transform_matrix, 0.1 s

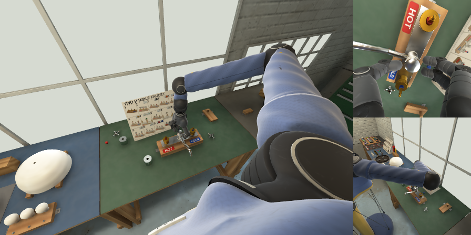R 578 -393 121, 0 0 -100, 100 9 0, 44, tips 0 -34 159, 15 32 161, -15 33 161. Base. Camera 123 -55 846, 58 -40 -71, -57 -82 0
matrix: -0.087 0.996 0.000 0.578 0.996 0.087 0.000 -0.393 0.000 0.000 -1.000 0.121; gripper: 0.044; thumb: 0.000 -0.034 0.159; index: 0.015 0.032 0.161; middle: -0.015 0.033 0.161
base: 0.000 0.000 0.000

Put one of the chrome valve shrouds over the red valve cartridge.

matrix: -0.131 0.991 -0.001 0.574 0.991 0.131 0.001 -0.386 0.001 -0.001 -1.000 0.140; gripper: 0.058; thumb: 0.000 -0.042 0.168; index: 0.015 0.039 0.169; middle: -0.015 0.040 0.169
